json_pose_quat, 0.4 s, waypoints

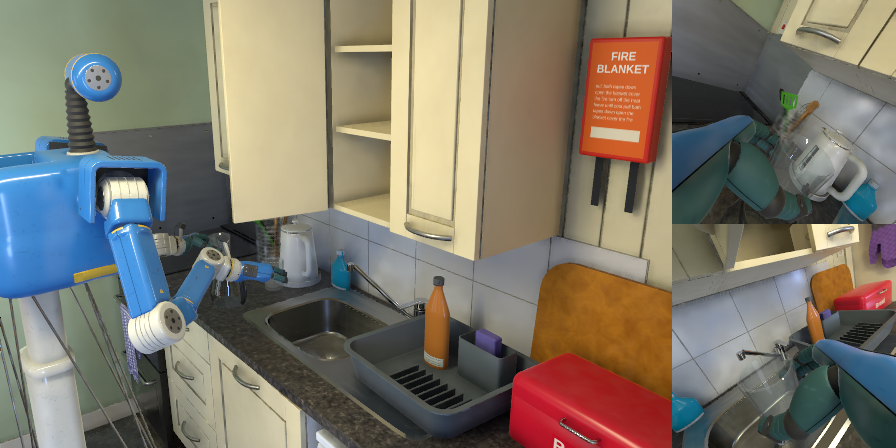R 489 -199 1127, 75 44 -50, 51 -86 0, 54, tips 15 12 124, 21 81 125, 4 80 125. L 499 173 1122, 85 -40 -34, -43 -90 0, 62, tips 15 -8 124, 21 -86 125, 4 -85 125. Base. Camera -367 -1592 1766, 59 75 -28, 78 -62 -2
{"right": {"position": [0.489, -0.199, 1.127], "rotation": [0.131, -0.837, -0.226, -0.481], "gripper": 0.054, "thumb": [0.015, 0.012, 0.124], "index": [0.021, 0.081, 0.125], "middle": [0.004, 0.080, 0.125]}, "left": {"position": [0.499, 0.173, 1.122], "rotation": [0.126, 0.800, -0.178, 0.559], "gripper": 0.062, "thumb": [0.015, -0.008, 0.124], "index": [0.021, -0.086, 0.125], "middle": [0.004, -0.085, 0.125]}, "base": [0.000, 0.000, 0.000]}

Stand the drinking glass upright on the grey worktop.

{"right": {"position": [0.488, -0.199, 1.128], "gripper": 0.039, "thumb": [0.017, 0.032, 0.122], "index": [0.021, 0.068, 0.124], "middle": [0.004, 0.074, 0.124]}, "left": {"position": [0.499, 0.173, 1.123], "rotation": [0.127, 0.799, -0.182, 0.559], "gripper": 0.047, "thumb": [0.017, -0.028, 0.122], "index": [0.022, -0.073, 0.124], "middle": [0.004, -0.078, 0.124]}, "base": [0.003, 0.130, 0.003]}
